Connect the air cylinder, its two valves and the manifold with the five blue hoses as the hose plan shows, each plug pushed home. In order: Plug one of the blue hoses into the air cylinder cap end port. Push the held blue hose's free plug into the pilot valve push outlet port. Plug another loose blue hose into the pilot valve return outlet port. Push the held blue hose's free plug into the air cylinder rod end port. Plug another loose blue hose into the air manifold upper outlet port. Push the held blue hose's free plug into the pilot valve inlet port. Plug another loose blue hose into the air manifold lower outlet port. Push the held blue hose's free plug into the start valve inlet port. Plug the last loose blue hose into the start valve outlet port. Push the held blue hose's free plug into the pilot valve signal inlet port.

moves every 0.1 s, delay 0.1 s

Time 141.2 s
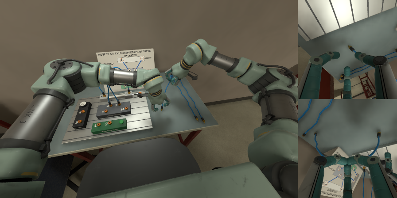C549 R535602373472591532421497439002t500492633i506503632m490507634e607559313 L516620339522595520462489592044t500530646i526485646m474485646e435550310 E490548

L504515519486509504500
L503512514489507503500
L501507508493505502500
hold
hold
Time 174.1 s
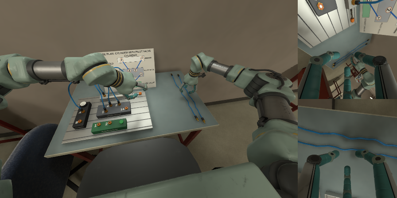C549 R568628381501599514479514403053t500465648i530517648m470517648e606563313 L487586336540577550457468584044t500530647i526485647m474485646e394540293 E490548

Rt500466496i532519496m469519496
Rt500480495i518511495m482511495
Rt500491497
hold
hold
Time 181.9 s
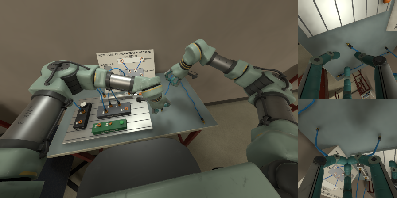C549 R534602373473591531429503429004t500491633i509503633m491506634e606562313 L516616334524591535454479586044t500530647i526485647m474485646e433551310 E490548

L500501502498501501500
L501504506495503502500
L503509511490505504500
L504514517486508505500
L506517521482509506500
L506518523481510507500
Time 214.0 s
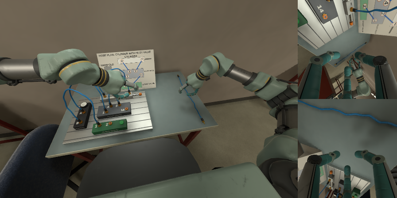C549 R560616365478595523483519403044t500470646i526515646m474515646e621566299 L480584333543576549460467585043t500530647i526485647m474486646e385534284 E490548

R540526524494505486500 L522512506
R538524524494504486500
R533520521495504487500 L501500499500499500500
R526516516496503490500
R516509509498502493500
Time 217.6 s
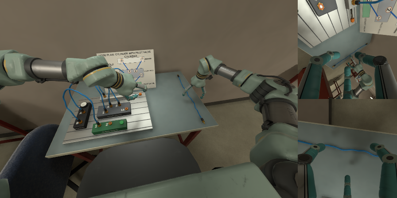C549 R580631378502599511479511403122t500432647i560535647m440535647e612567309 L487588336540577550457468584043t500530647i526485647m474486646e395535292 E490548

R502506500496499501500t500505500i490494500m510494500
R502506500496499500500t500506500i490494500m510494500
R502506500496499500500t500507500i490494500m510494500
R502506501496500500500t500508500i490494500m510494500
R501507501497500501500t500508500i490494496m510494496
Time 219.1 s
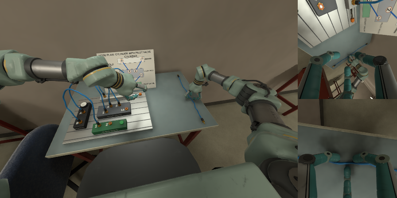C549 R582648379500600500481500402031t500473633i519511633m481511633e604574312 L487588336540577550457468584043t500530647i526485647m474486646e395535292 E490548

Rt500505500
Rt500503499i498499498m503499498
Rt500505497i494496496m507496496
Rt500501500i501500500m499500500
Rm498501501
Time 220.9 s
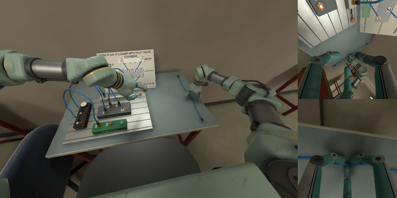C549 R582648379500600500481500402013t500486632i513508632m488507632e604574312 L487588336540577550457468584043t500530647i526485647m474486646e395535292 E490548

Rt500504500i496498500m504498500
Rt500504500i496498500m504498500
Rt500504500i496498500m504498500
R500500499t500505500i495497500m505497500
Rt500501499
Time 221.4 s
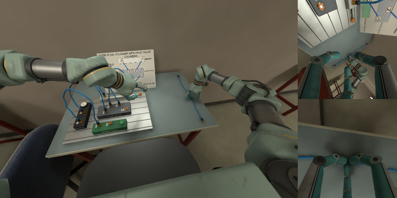C549 R582648379500600500481500402006t500490633i510506633m490506634e605574313 L487588336540577550457468584043t500530647i526485647m474486646e395535292 E490548

Rt500501499i498499499m502499499
Rt500504497i495497496m505497496
R500498499t500506496i493497495m507496495 L502502499
R500494499 L505504498499500501500
R500486498i495498497 L509508498498499502500
R499476498 L511509498498499502500
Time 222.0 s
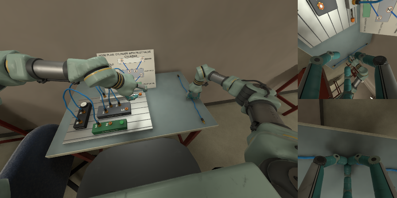C549 R582647379500600500481500402003t500491633i508504632m490506634e605574312 L488589336540577550457468585043t500530647i526485647m474486646e396536293 E490548

R496465498501501501500 L513511497498499502500
R490458498501503502500 L513512497497499502500
R476459496503508505500 L513513497497499502500
R463463494505513508500 L513513498497499502500
R454468492506517510500 L513512498497499502500
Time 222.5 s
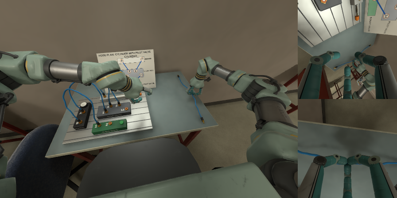C549 R579634378497600502477501403003t500491633i508504633m490506634e607568312 L493594335537580547457470585043t500530647i526485647m474486646e402537297 E490548

R451471492507518511500 L513512498497498502500
R449472491507518512500 L514512498498498502500
R449472492507518512500 L514512498498499502500
R450472492507518512500 L513512498497499502500
R450472492507518512500 L513512497497499502500e519502508
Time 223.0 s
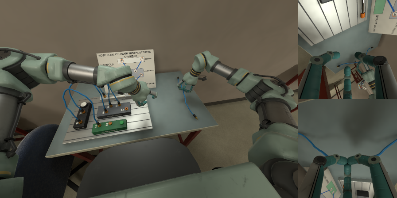C549 R558622376484598514453505412003t500491633i508503633m490506633e609568310 L499600335533583544456472585043t500530647i526485647m474486646e410539302 E490548

R454471492507517511500 L513512498497499502500e520503508
R459470493506514510500 L513512498498499502500
R471472494504510507500 L514512498497499502500
R481474496503506504500 L513512498497498502500
R488476497502504503500 L514512497497499502500
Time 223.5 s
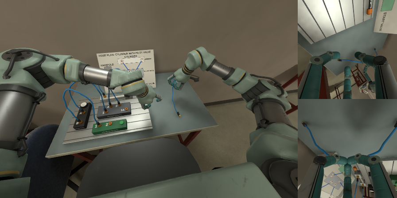C549 R540611373474593528433504426003t500491634i508503633m491506633e607569311 L505606335530586541456475586043t500530647i526485647m474486646e419541305 E490548

R491476498 L513512497498499502500
R492476498501502502500 L513512498498499502500
R492477498 L513512498498498502500
R493487498500502501500 L513512498497498502500
R495497498 L513512498497499502500
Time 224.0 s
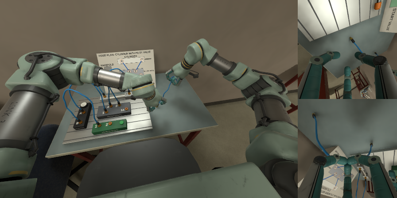C549 R536601373473591531430503429003t500491634i508503633m491506633e606566313 L511612334527589538455477586043t500530647i526485647m474486646e427544308 E490548

R497505498500501500500 L512510498497499502500
R498507498 L509508498
R499505498 L505504498
hold
hold
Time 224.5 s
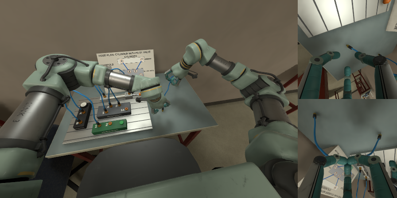C549 R534602372473591531429503430003t500491634i508503633m491506633e605567313 L516616334524591535454479586043t500530647i526485647m474486646e433546309 E490548

R499499499
hold
L500499499
hold
hold
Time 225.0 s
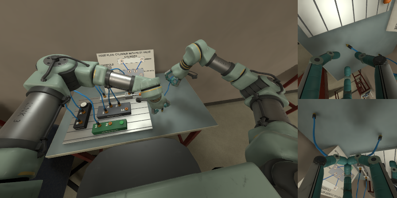C549 R535602373473591531429503430003t500491634i508503633m491506633e605567313 L516617334524591535454479586043t500530647i526485647m474486646e434546310 E490548

L500501502497502501500
L501505506494504502500
L502509511489505503500
R499498499 L504512515486507503500
L504513517484508503500
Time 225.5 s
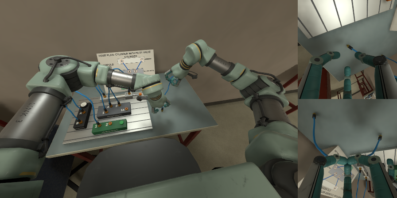C549 R534602373473591531429503430003t500491634i508503633m491506633e605567314 L516619336523593529457483589043t500530647i526485647m474486646e435548310 E490548

L504513518484508503500
L505514517483508503500
L505514516484508503500
L504512514486508502500
L503509510489506501500
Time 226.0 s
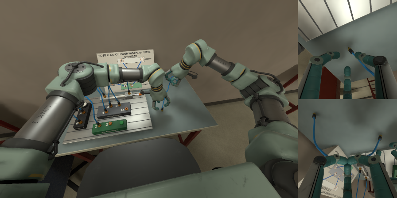C549 R534602373473591531429503430003t500491634i508503633m491506633e605567313 L518625343520598502468504595043t500530647i526485647m474486646e444553311 E490548

L501504506494504501500
hold
hold
L499499498500500500500
hold
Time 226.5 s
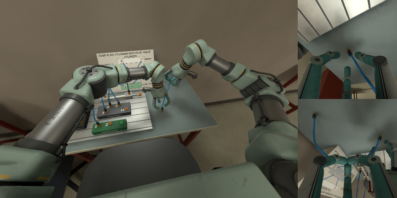C549 R534602372473591531429503430003t500491634i508503633m491506633e605567313 L519628346518598491474514596043t500530647i526485647m474486646e451556311 E490548

hold
L501504499t500498500i498501500m502501500
L503511500t500493498i491505497m508504497
L506520500500500499500t500498499i498501499m502501499
L508525501t500493498i491505497m509505497
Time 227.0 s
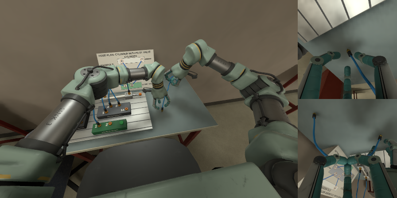C549 R534602373473591531429503430003t500491634i508503633m491506633e605567313 L520630346518598491474514596038t500527646i523487646m477487646e452557311 E490548

L508524500t500500502i501499502m499499502
L506519500t500497499i495502499m504502499
L503511499t500503501i504498502m496498502
hold
Lt500502501
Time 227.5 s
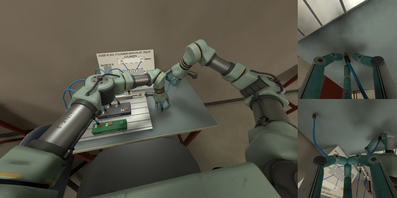C549 R534602372473591531429503430003t500491634i508503633m491506633e605567313 L523639346519598491474514595029t500524645i519489645m481489645e457564310 E490548

L499500499t500497501i497502501m502501501
Lt500496500i496502500m504502500
Lt500495500i495503500
Lt500495500i495503500m505503500
L499498498t500495500i495503500
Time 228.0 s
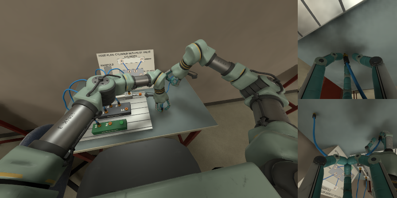C549 R534602373473591531429503430003t500491634i508503633m491506633e605567313 L523640347519598491474514595027t500522646i518490647m481489647e457565310 E490548

Lt500495500i495503500m504502500
Lt500495500i494503499m505503500
Lt500495500i494503499m505503500
Lt500495500i497502499m505503500
Lt500499499m502501499
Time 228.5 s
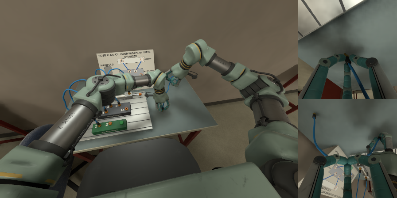C549 R534602373473591531429503430003t500491634i508503633m491506633e605567313 L523639347519598491474514595012t500514647i512493647m487493647e457564310 E490548

Lt500494496i490506494m509505494
Lt500488493i483510489m516510489
Lt500486493i482510489m517510489
Li483509489m517510489
Lt500487493
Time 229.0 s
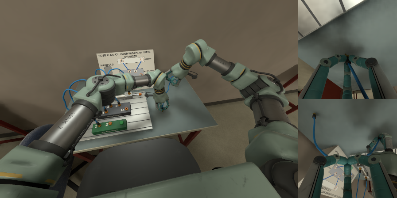C549 R534602373473591531429503430003t500491634i508503633m491506633e605567313 L523640347519598491474514595008t500513646i510495646m489494646e457565310 E490548

hold
hold
Rt500502500i498500500m504497499
Rt500486510i509507508m492504507
Rt500461517i537523518m465519517
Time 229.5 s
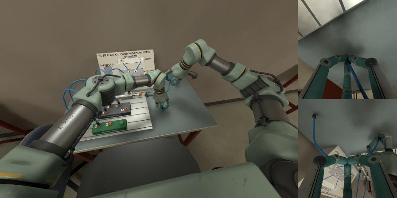C549 R534602373473591531429503430004t500491634i508503633m490506634e605567313 L523640347519598491474514595008t500512646i510495646m489493646e457565310 E490548

Rt500442513i549529516m454526515
Rt500446503i544526506m454526505
Ri528516497m471517497
Rt500483496i518511495m481511495
hold
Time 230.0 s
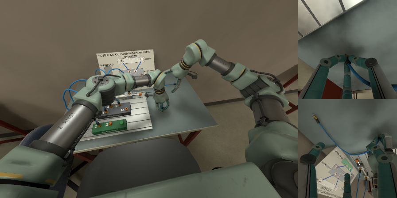C549 R534602372473591531429503430128t500425649i561535650m439535649e605567313 L523640347519598491474514595008t500512646i510495646m489493646e457565310 E490548

hold
R502495499t500503500i499499500m502499500 L499487498
R506492500500499500500t500515500i490494500m510494500 L499475498
R515491502501494500500t500512500i490494500m511494500 L497458498501503500500
R522493504501489499500t500509499i491495499m509495499 L495448496502507500500
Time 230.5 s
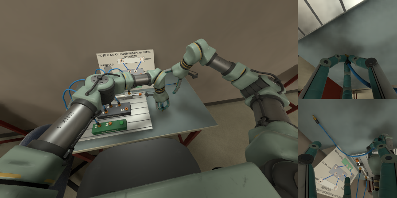C549 R535601373473591531429503430137t500424647i566538647m434538647e605566313 L523636346519598491474514595008t500512646i510495646m489493646e457562310 E490548

R528497506502484499500t500505499i491495499m510495499 L491444493504512500500
R529500508503480499500t500505500i490494500m510494500 L488446491505516501500
R530503508503479499500t500505500i490494500m511493500 L485448490506519501500
R530504509503478499500t500507500i489494500m511493500 L485449490506520501500
R531504508503478499500t500508500i490494500m511494500 L485449489506520500500
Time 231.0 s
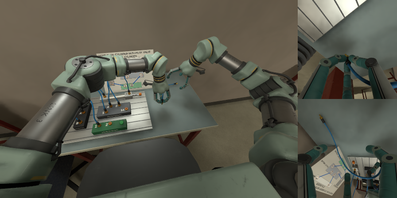C549 R546601376467590527447506415103t500437647i550529647m450529646e611565309 L519615345517598494491508599008t500512646i510495646m489493646e450546310 E490548

R531503508504478499500t500508500i490494500m511494500 L485450489506520501500
R531503508504478499500t500508500i490494500m511494500 L485450489506520501500
R530503508504478498500t500509500i490494500m510494500 L485449489506520501500
R531504508504478498500t500509500i490494500m510494500 L485448490506520501500
R531503509504477498500t500511500i491495500m504498500 L485449490505519501500
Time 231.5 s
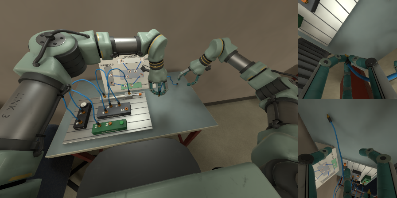C549 R559603380461590519477510403071t500450647i535520647m466519646e614563307 L513594341515599498521499598008t500512646i510495646m489493646e443530307 E490548

R531503509503477499500t500512500i496497500m504498500 L488454492504515500500
R529504509503477499500t500512500i497498500 L492460494503510500500
R521506507503478499500t500501499i497498499 L495467496
R511509505504478498500t500503499i492496498m508495498 L498470498501502500500
R498513502504478498500t500501500i499500500m500499500 L499472498
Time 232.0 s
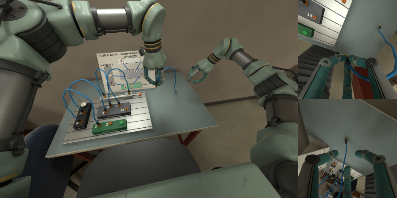C549 R572606384457590509511515402049t500465647i527515646m473516646e611561309 L509575338514599501540493591008t500512646i510495646m489493646e439518303 E490548

R488517500504478498500t500506499i497499499m503498499 L499474498
R483519499504478499500t500502500i503502501m497502501 L498481498
R481519499503478499500i500500501m501500500
R483516499503481499500t500503500i496497499m505497499 L499498498
R486512499502485499500t500499500i501500500m500500501 L499503499
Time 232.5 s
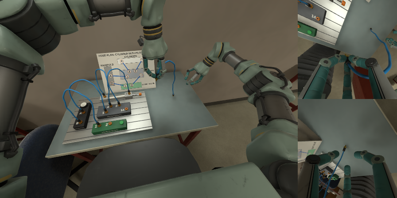C549 R569613385457590500542520411043t500468646i524514646m475514646e604562314 L509566338514599501540493591008t500512646i510495646m489493646e440512300 E490548

R491507498502491499500t500501501i503502501m497502501 L499504499
hold
hold
Rt500501500i501500500
L499499498
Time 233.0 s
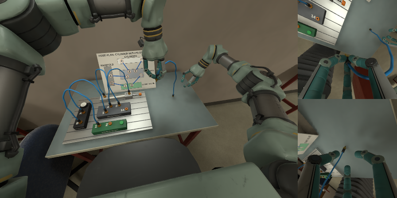C549 R565617385458591496554521419044t500469647i526515647m474515647e601563316 L509567338514599501540493591008t500512646i510495646m489493646e440513300 E490548

hold
hold
hold
hold
R494503495503500498500
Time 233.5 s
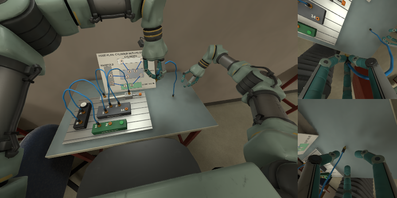C549 R565617385458591496554521419044t500470647i526515647m474515647e601563317 L509567338514599501540493591008t500512646i510495646m489493646e440513300 E490548

R489507491506501495500
R482513486510501492500
R478516483513502489500
R474519481515502488500
R473519482516502488500
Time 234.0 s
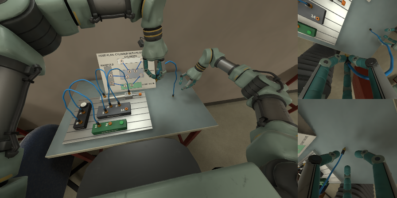C549 R561621382466594505555524420044t500470647i526515647m474515647e607566312 L509567338514599501540493591008t500512646i510495646m489493646e440513300 E490548

R476517484514501490500
R481513487511501493500
R489507491507500496500
R494503495
hold
